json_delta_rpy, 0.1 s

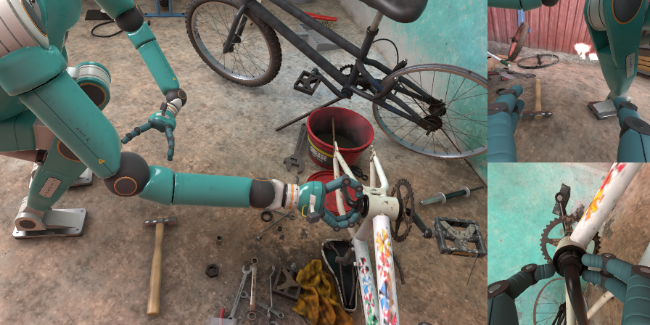R 822 -372 342, 97 -26 1, -8 -32 -94, 33, tips 0 -26 129, 12 24 131, -12 24 131. L 320 27 194, -41 -90 -13, -91 39 13, 126, tips 0 75 145, 12 -74 147, -12 -74 147. Camera 431 -850 1002, 15 69 -71, 99 -16 6

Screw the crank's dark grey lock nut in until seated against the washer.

{"right": {"position": {"x": 0.3, "y": -0.4, "z": 0.0}, "rotation": {"roll": 8.5, "pitch": -2.3, "yaw": 0.0}, "grip": 0.17}}
